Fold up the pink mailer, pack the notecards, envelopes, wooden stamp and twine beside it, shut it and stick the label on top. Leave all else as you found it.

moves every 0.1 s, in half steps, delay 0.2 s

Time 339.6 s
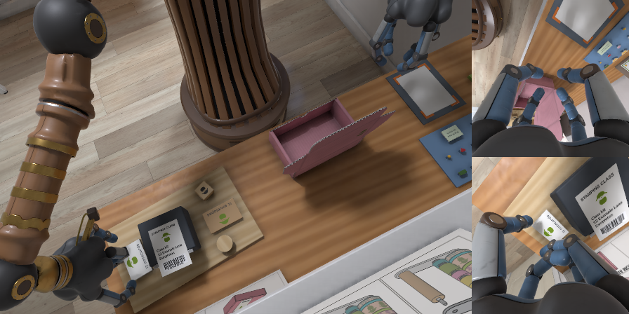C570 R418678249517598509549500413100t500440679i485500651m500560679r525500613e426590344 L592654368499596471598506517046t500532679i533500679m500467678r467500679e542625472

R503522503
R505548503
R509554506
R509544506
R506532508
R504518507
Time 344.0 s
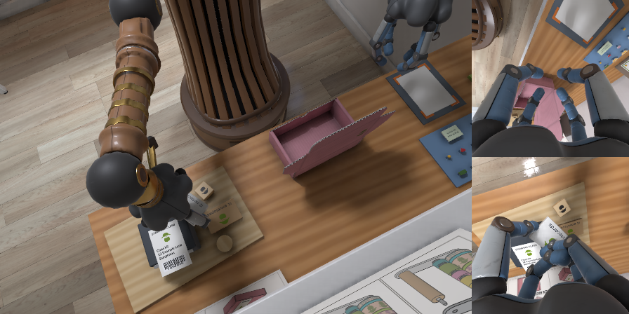C570 R460667283507600505584497445085t500455679i485500651m499560681r525500613e440615380 L592654369499596471598506517046t500532679i533500679m500467678r467500679e542625472

R583498573498474501500
R585498574498474501500
R586500572496472501500
R586500570496472501500
R587498564496474501500
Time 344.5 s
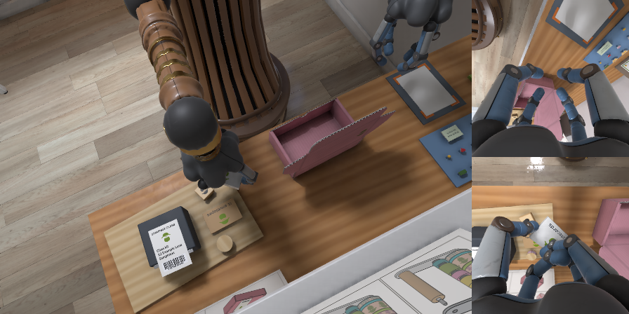C570 R483666302504600502595497469085t500455679i485500651m499560681r525500613e442620394 L592655369499596471598506517046t500532679i533500679m500467678r467500679e542625472

R590498561496474501500
R593498559496474501500
R593498557498476501500
R592502553498480500500
R592504547498484500500
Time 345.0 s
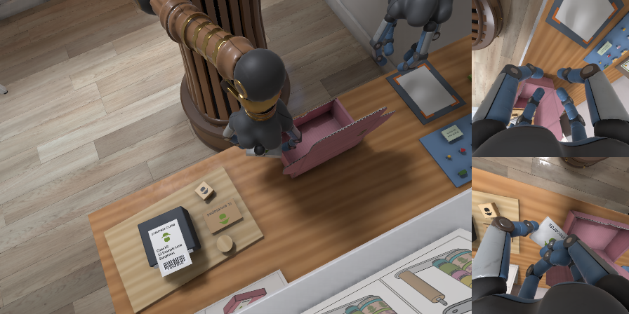C570 R508666319502600498600498494085t500455679i485500651m499560681r525500613e445621401 L592655369499596471598506517046t500532679i533500679m500467678r467500679e542625472

R593508541498490500500
R592514536
R586522529
R574532524
R546550515
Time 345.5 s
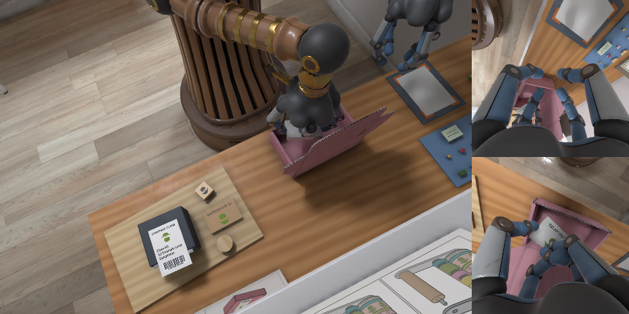C570 R534669330501600497600500504085t500455679i485500651m499560681r525500613e454619398 L592655369499596471598506517046t500532679i533500679m500467678r467500679e542625472

R516566504
R497574497
R491572494
R491558496
R492538498
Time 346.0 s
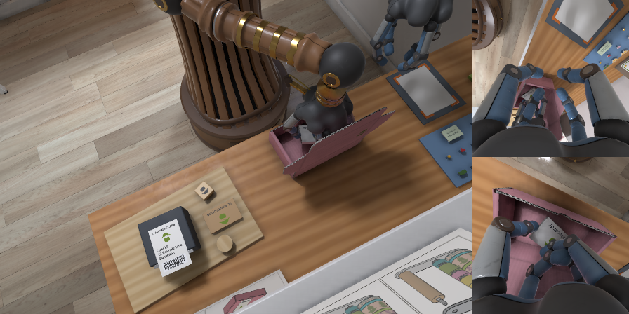C570 R543686332501600497600500504085t500455679i485500651m499560681r525500613e459617396 L592655369499596471598506517046t500532679i533500679m500467678r467500679e542625472

R496518501
hold
hold
hold
Rt500486500m500499500
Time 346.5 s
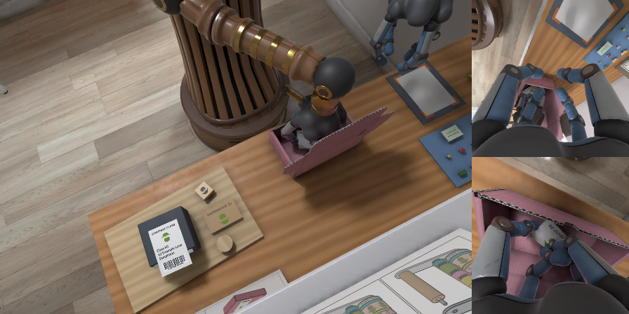C570 R543693331502600497600499504085t500455679i485500651m499559681r525500613e458617396 L592655369499596471598506517046t500532679i533500679m500467678r467500679e542625472

Rt500480499m500499500
Rt500481498m500501500
Rt500487499
Rt500498500m500502499
Rt500503501m500501500
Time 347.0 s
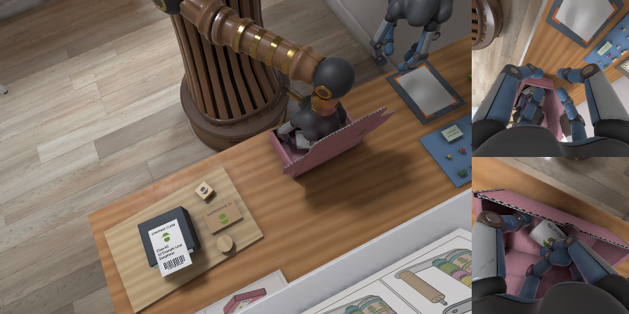C570 R542693331502600497600499504104t500435678i485500651m499559681r525500613e458617396 L592655369499596471598506517046t500532679i533500679m500467678r467500679e542625472

Rt500505501m500501499
Rm501502499
hold
Rt500501500
Rm500501499
hold
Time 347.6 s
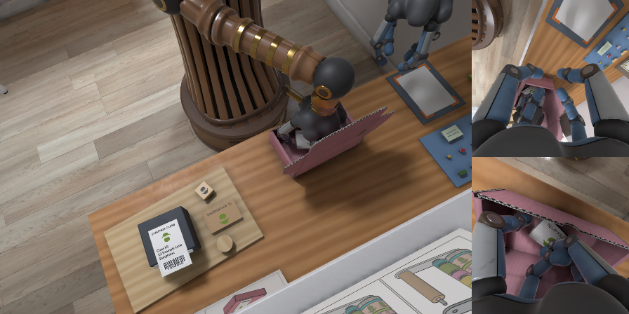C570 R542693331501600497600499504104t500437679i485500651m500561680r525500613e458617396 L592655369499596471598506517046t500532679i533500679m500467678r467500679e542625472

hold
hold
R496500499
R494500499
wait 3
R497454503
R495410505
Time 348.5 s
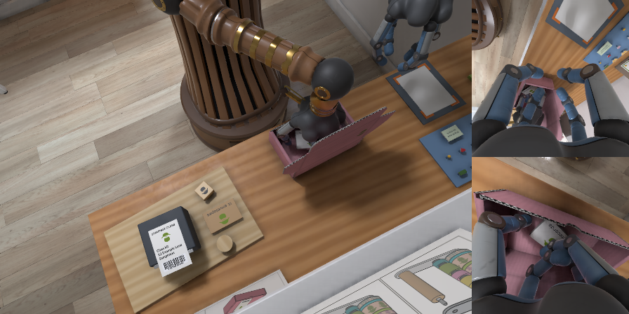C570 R542693331501600497600499504105t500438679i485500651m500562679r525500613e458617396 L592655369499596471598506517046t500532679i533500679m500467678r467500679e542625472

R489394502e503498503
R476404498
R447430487
R417458476
R403478468501496502500
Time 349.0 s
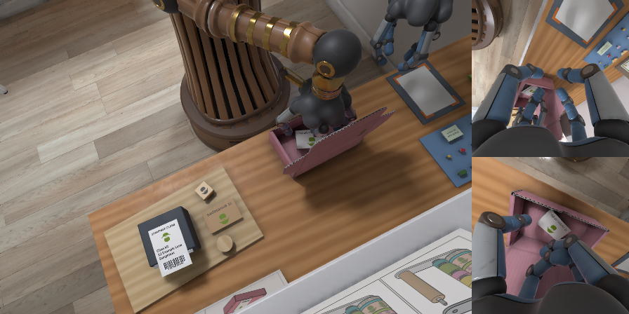C570 R540673331502600496600498504104t500438679i485500651m500562679r525500613e457618398 L592655369499596470598506517046t500532679i533500679m500467678r467500679e542624472

R400486462501494502500
R402492456501490502500
R404496452501482502500
R407500451501478502500
R412500448501478502500
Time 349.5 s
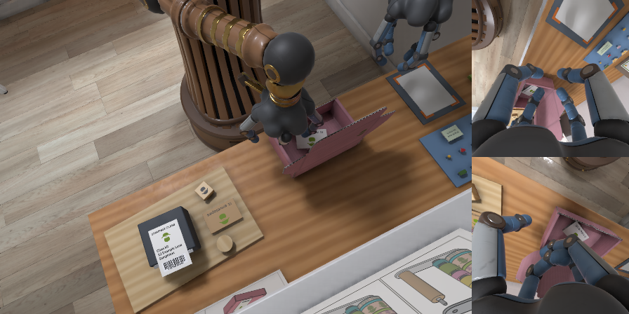C570 R515666322502600497600498509105t500438679i485500651m500562679r525500613e448621401 L592655369499596470598506517046t500532679i533500679m500467678r467500679e542625472

R421500436501478502500
R432500424500478502500
R453500413500478502500
R471502405500480502500
R483510408500482502500
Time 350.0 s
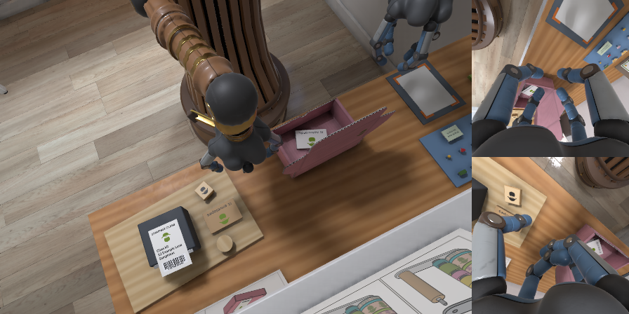C570 R493667305501600499595499530105t500438679i485500651m500562679r525500613e444620396 L592655369499596470598506517046t500532679i533500679m500467678r467500679e542625472

R487524419500486502500
R491544451500492502500
R496556481498496500500
R500540500
hold
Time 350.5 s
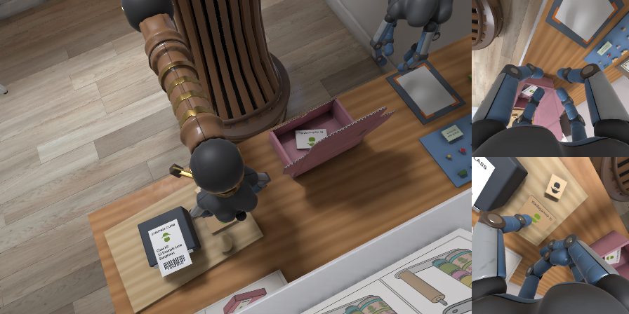C570 R487673283500600502590500544105t500438679i485500651m500562679r525500613e447613378 L592655368499596471598506517046t500532679i533500679m500467678r467500679e542625472

R501500504
hold
hold
hold
hold
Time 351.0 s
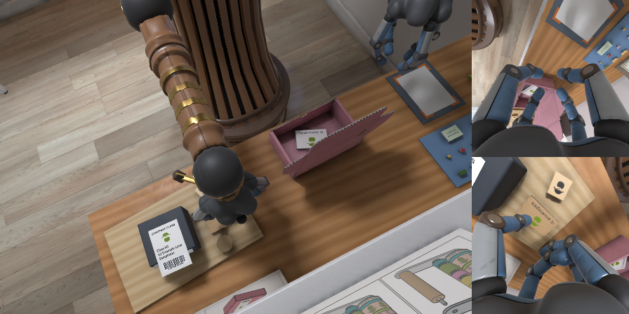C570 R487678283500600500590500544105t500438679i485500651m500562679r525500613e447613379 L592655369499596471598506517046t500532679i533500679m500467678r467500679e542625472

R501498502
hold
hold
hold
Rt500474499m500492502
Rt500475500m500492503
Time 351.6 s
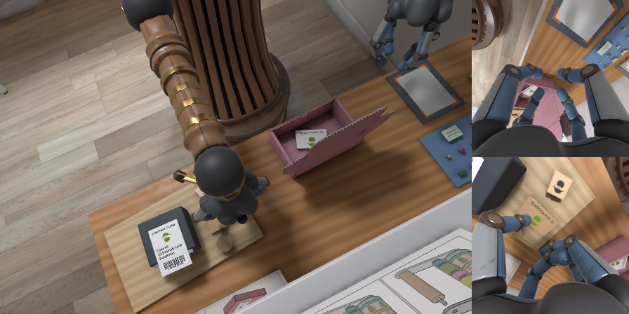C570 R487678283500600500590500544105t500438679i485500651m500562679r525500613e447613379 L592655369499596471598506517046t500532679i533500679m500467678r467500679e542625472

Rt500479499m500492502
Rt500489500m500492502
Rt500491500m500492502
Rt500492500m500492502
Rt500492500m500491501
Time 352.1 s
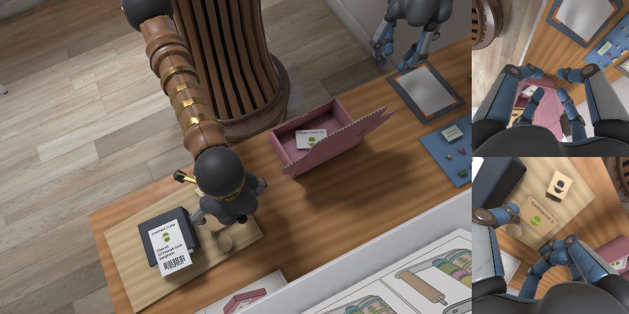C570 R487678283500600500590500544123t500409679i485500651m500552682r525500613e447613379 L592655369499596471598506517046t500532679i533500679m500467678r467500679e542625472

Rt500492500m500489500
Rm500488499
Rt500498500m500487498
Rm500486497
Rm500486496
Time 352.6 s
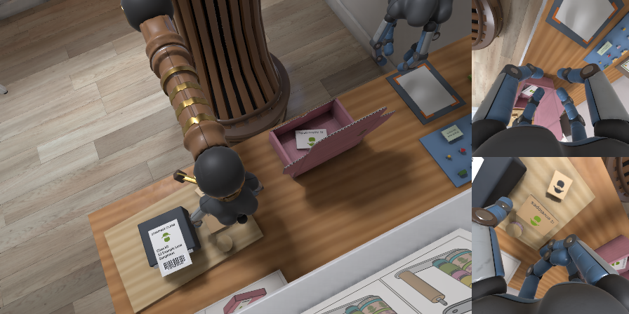C570 R487678283500600500590500544120t500397679i485500651m500537683r525500613e447613379 L592655369499596471598506517046t500532679i533500679m500467678r467500679e542625472

R500502502m500489497
R500522500
R500544500
R500552500
R498546501
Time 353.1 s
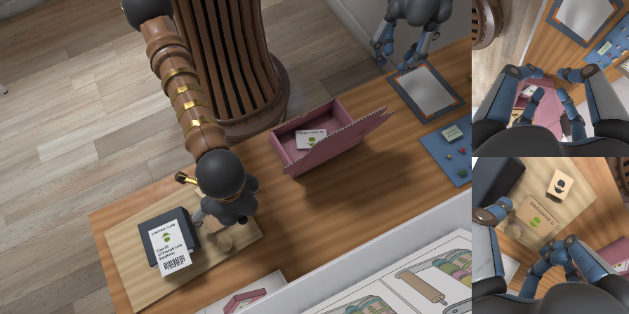C570 R488682283500600500590500544103t500397679i485500651m500520679r525500613e447613379 L592655369499596471598506517046t500532679i533500679m500467678r467500679e542625472

R497534503
R499524504
R500512502
hold
Rm499502501
